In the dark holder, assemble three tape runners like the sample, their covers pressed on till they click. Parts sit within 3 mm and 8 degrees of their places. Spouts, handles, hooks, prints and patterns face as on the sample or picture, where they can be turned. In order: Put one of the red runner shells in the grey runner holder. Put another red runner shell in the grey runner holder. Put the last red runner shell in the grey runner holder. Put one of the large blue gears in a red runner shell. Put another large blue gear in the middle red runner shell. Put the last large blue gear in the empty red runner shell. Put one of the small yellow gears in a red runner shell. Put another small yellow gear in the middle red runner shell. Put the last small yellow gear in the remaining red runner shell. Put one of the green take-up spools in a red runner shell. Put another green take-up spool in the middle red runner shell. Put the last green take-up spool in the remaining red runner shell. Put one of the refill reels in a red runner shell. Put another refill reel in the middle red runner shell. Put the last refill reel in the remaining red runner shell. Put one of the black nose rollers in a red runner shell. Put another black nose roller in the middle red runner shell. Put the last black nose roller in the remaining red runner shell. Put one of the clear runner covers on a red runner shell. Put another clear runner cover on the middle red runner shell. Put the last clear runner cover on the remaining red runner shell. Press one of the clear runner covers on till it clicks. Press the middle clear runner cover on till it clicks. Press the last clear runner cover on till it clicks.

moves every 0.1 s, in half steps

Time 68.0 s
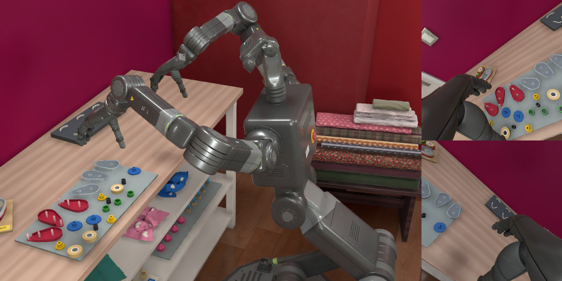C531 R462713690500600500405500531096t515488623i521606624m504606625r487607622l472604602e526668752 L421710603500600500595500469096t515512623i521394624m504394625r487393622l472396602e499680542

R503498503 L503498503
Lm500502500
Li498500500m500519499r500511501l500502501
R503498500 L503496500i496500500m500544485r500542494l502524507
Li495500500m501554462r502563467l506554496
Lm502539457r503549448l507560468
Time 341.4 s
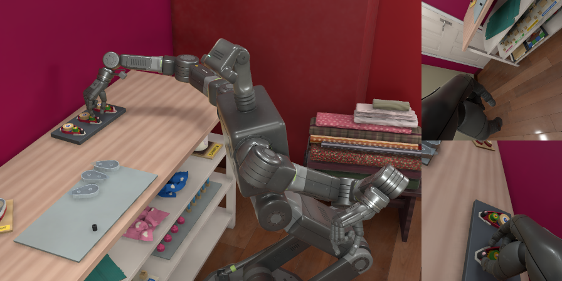C531 R381765755500600500426500433011t515528624i515567626m507543571r490541563l478541557e473724769 L589757537496591459600500491012t515473624i516435626m507456574r490460566l479461559e605761606

R509480433i500499500r500500502l500500501
R515488409m500500502r500500502e510492507
R517496391500498500500l500499501e507492504
R518498384e500492500
R518502381m500500501l500499501
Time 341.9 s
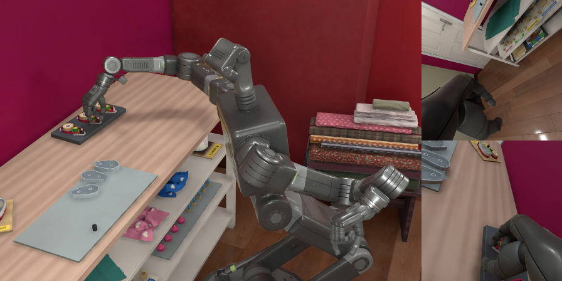C531 R385763732500600500427500432011t515528624i515566626m506543574r490540566l478540558e474722770 L589757537496591459600500491012t515473624i516435626m507456574r490460566l479461559e605761606

R518498381499498499500
R519498383l501500501
R519500383500498500500l501500501
R519500383500498500500
R518500381e462490471
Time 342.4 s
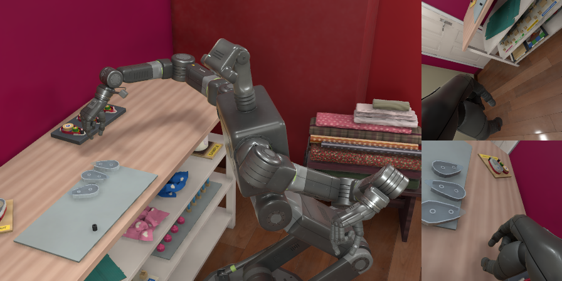C531 R390763702500600500428500430011t515528624i515566626m506543574r490540566l479540559e468722765 L589757537496591459600500491012t515473624i516435626m507456574r490460566l479461559e605761607

R518500384e458486465
R519498383500498500500e454490461
R520500381e448490450
R518500381500498500500
R518496384
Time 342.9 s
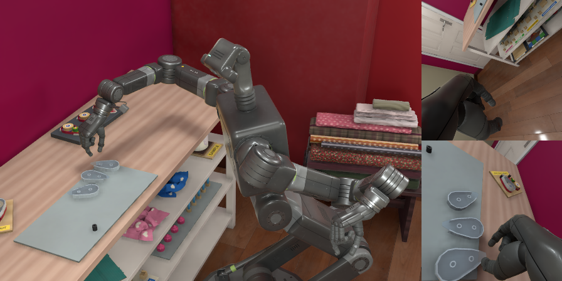C531 R394762673500600500429500430011t515528624i515566626m506543574r490540566l479539559e455719754 L589757537496591459600500491012t515473624i516435626m507456574r490460566l479461559e605761607

R519502383500498500500
R518500384500498500500e448490426
R518500384e450486421
R518500384500498500500e454488416
R518498384e460490413
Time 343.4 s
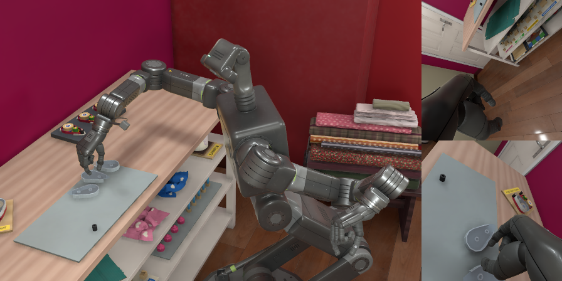C531 R399763643500600500430500428011t515528624i515566626m506543574r490540566l479539559e442716735 L589757537496591459600500491012t515473624i516435626m507456574r490460566l479461559e605761607

R519500386e464492406
R518500384e469492400
R518502384500498500500e474498397
R518500384e483494396
R519506386e489500396
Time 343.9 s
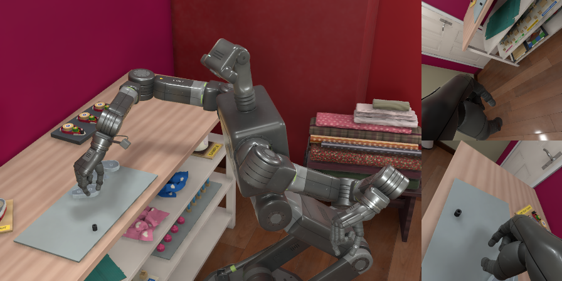C531 R404763613501600501431501428011t515528624i515566626m506543574r490540566l479539559e434715709 L589757537496591459600500491012t515473624i516435626m507456574r490460566l479461559e605761607

R518510387499498501500e496504394
R517518397e500512401
R514518413e505510416
R509518439497498500500e505510440
R504512466
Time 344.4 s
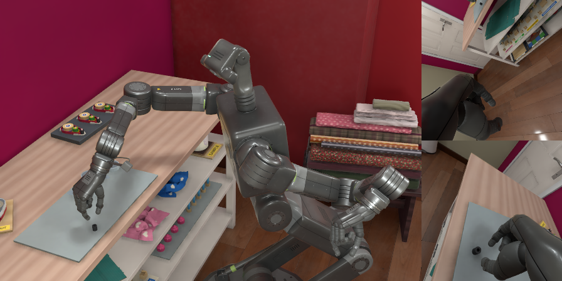C531 R408767589500600500432500427011t515528624i515566626m506543574r490540566l479539559e434716686 L589757537496591459600500491012t515473624i516435626m507456574r490460566l479461559e605761607

R501508487
R499504499500500500500
hold
R499500501
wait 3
R497500503
R497500506
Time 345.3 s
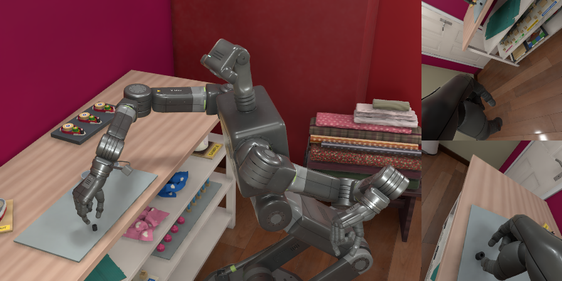C531 R409768587500600500432500426011t515528624i515566626m506543574r490540566l479539559e435717684 L589757537496591459600500491012t515473624i516435626m507456574r490460566l479461559e605761607

hold
hold
hold
R499506501
R499514501
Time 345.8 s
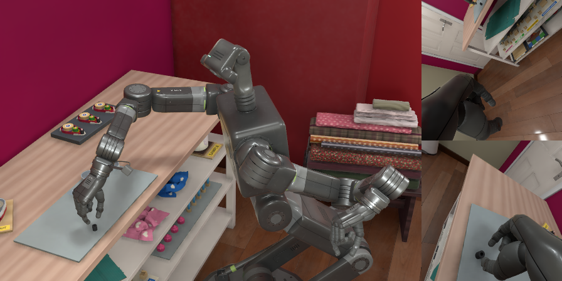C531 R409769588500600500432500426011t515528624i515566626m506543574r490540566l479539559e435717685 L589757537496591459600500491012t515473624i516435626m507456574r490460566l479461559e605761607

R499522501
R497524500
R497524500
R499522501
R499516501
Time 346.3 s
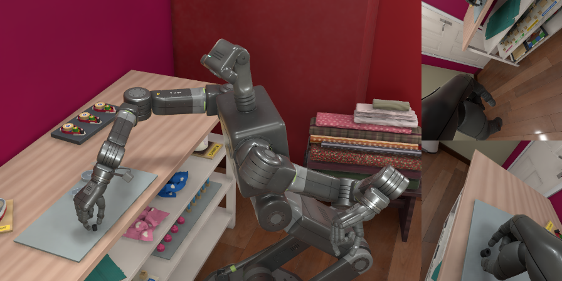C531 R409775588500600500432500426011t515528624i515566626m506543574r490540566l479539559e434721685 L589757537496591459600500491012t515473624i516435626m507456574r490460566l479461559e605761607

R499510501
hold
hold
hold
Rt500505500i500494500
hold
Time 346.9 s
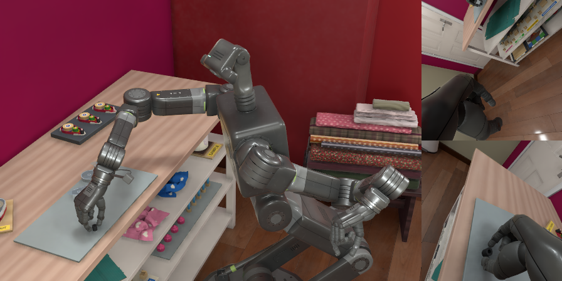C531 R409776588500600500432500426007t515531625i515563626m506543574r490540566l479539559e434722685 L589757537496591459600500491012t515473624i516435626m507456574r490460566l479461559e605761607

Rt500505500i501494500
Rt500505500i501494500
Rt500502500
Rt501504498i501495498m500500499r500500499
Rt501506498i501494497m500500497r500500497l500500498
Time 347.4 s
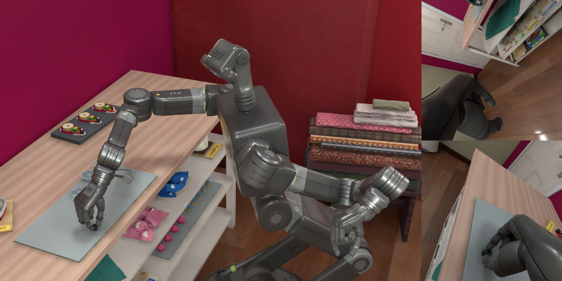C531 R409776588500600500432500426003t515533624i516558626m506543574r490540566l479539559e434722685 L589757537496591459600500491012t515473624i516435626m507456574r490460566l479461559e605761607

Rt501509498i501493498
R499494501m500500497r500500497l500500497
R499484501m500500497r500500497
R497470503t501507498m500500497r500500497l500501498
R497458506
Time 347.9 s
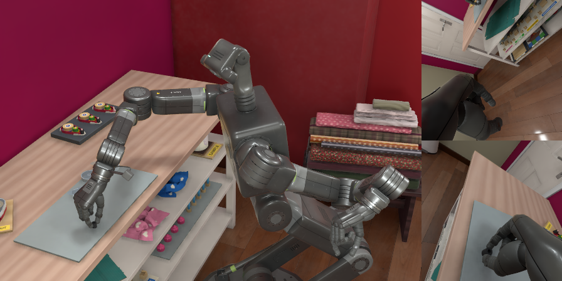C531 R409772588500600500432500426002t515534625i516559626m506543569r490540561l478540555e434720685 L589757537496591459600500491012t515473624i516435626m507456574r490460566l479461559e605761607

R497452521i501492497m500500497r500501498l500501498
R495452541e498466541
R490462569
R490476593
R488490610
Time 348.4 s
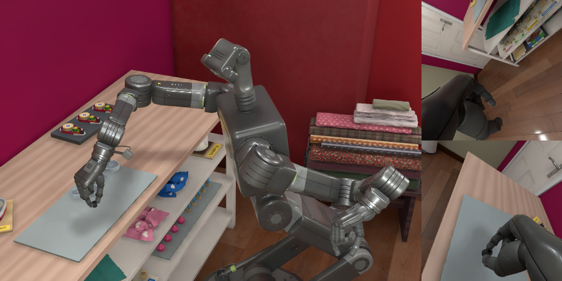C531 R407762603500600500432500426002t515534625i516558626m506544566r490541559l478541554e434714698 L589757537496591459600500491012t515473624i516435626m507456574r490460566l479461559e605761607

R488496615
R488500615e514500607
R489500614e521500605
R488498615e528502603
R487500617e535504601
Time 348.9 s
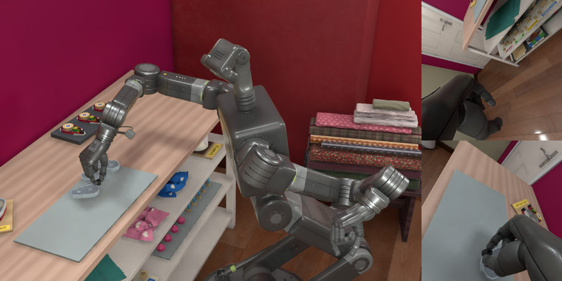C531 R405762633500600500432500426002t515534625i516558626m506544566r490541559l478541554e438715725 L589757537496591459600500491012t515473624i516435626m507456574r490460566l479461559e605761607

R487500617
R488500615
R488500615
R488500615
R488502615
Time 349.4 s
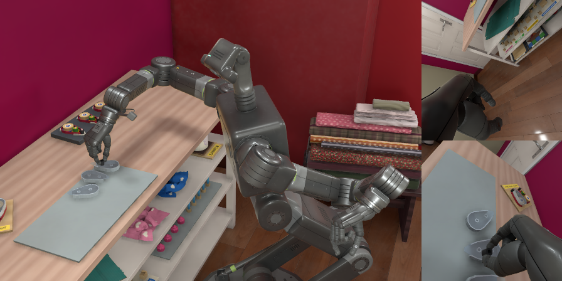C531 R403762662500600500432500426002t515534625i516558626m506544566r490541559l478541554e451718749 L589757537496591459600500491012t515473624i516435626m507456574r490460566l479461559e605761607

R486500614e562504569
R486500614
R486498614
R489502614
R486500614t503508498i501494498m500501500
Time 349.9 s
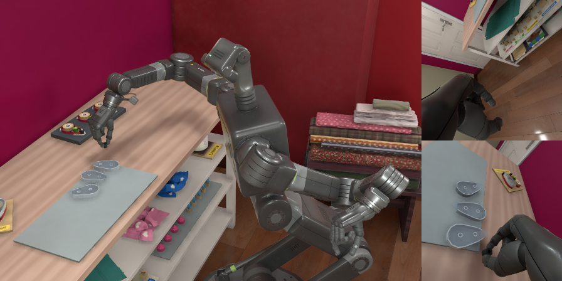C531 R400762692500600500432500426002t515534625i516558626m506544566r490541559l478541554e467721765 L589757537496591459600500491012t515473624i516435626m507456574r490460566l479461559e605761607

R488500613
R488498613
R489500614
R488498613
R488500613
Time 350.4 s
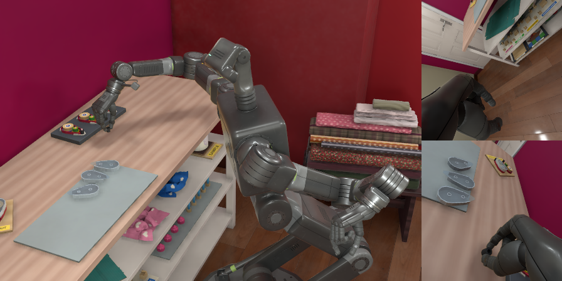C531 R398762721500600500432500426002t516534625i516558626m506545566r490541559l478541554e480723773 L589757537496591459600500491012t515473624i516435626m507456574r490460566l479461559e605761607

R486500614t500507498
R488500613
R488498613
R488498613
R488500613e501494501
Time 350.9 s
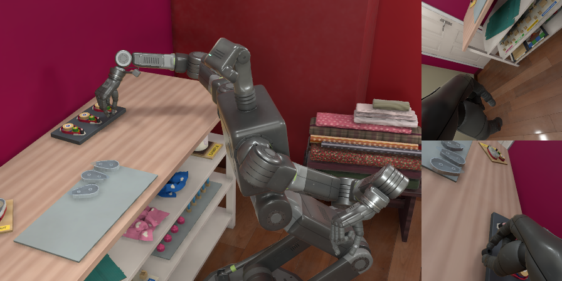C531 R395762751500600500432500426002t516534625i516559626m506545566r490541559l478541554e485723775 L589757537496591459600500491012t515473624i516435626m507456574r490460566l479461559e605761607

R488502613
R486502611
R488506600
R491506586
R493506561
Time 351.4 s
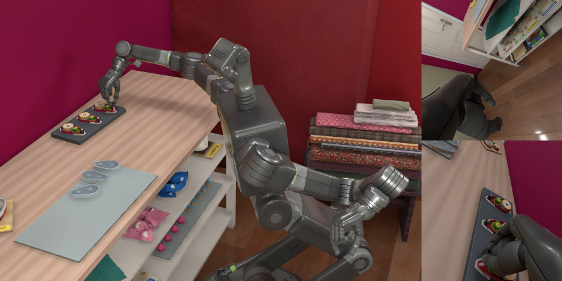C531 R393764777500600500432500426002t516534625i516559626m506545566r490541559l478541554e479723772 L589757537496591459600500491012t515473624i516435626m507456574r490460566l479461559e605761606

R495504533
R496502513
R497500503
hold
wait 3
R498498496
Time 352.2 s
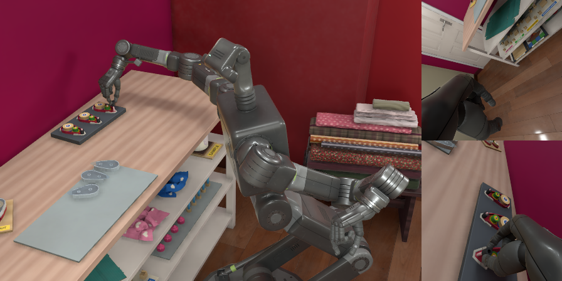C531 R393765780500600500432500426002t516534625i516559626m506545566r490541559l478541554e476723771 L589757537496591459600500491012t515473624i516435626m507456574r490460566l479461559e605761606

R498498493
hold
hold
R499498499
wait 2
R499500499
R499504499
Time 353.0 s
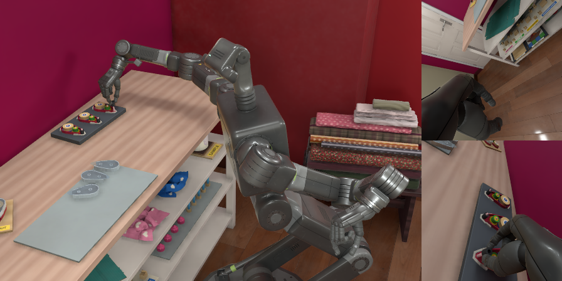C531 R393765779500600500432500426002t516534625i516559626m506545566r490541559l478541554e477723771 L589757537496591459600500491012t515473624i516435626m507456574r490460566l479461559e605761606

R499508499
R499508499
R499508499
R499508499
R499512499
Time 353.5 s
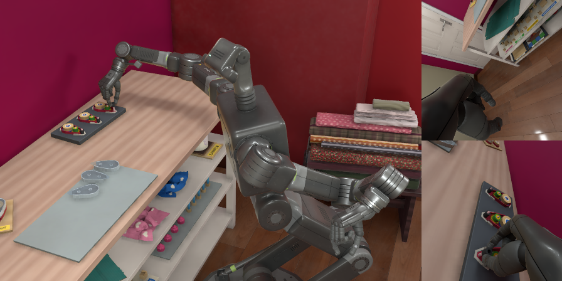C531 R393767779500600500432500426002t516534625i516559626m506545566r490541559l478541554e477723771 L589757537496591459600500491012t515473624i516435626m507456574r490460566l479461559e605761606

R499516499
R500518497
R500518497
R499514499
R499508499
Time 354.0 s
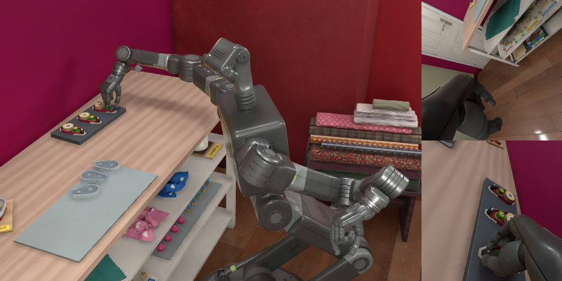C531 R393771780500600500432500426002t516534625i516559626m506545566r490541559l478541554e477725771 L589757537496591459600500491012t515473624i516435626m507456574r490460566l479461559e605761606

R497504497
hold
hold
hold
Rt500504499i500497499
Rt500501500i500499500
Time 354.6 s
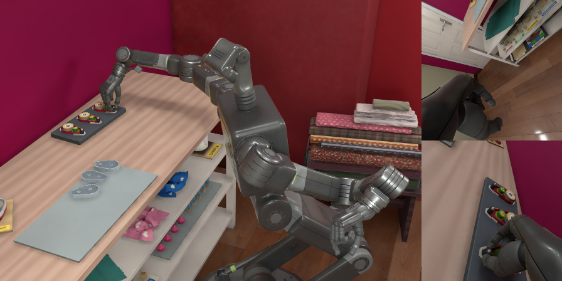C531 R393772779500600500432500426003t515534625i516559626m507545566r490541559l478541554e477725771 L589757537496591459600500491012t515473624i516435626m507456574r490460566l479461559e605761606

Rt500499500i500501500
Rt500498500i500501500
Rt500498500i500502500
Rt501497500i500503500
Rt500497500i499504500
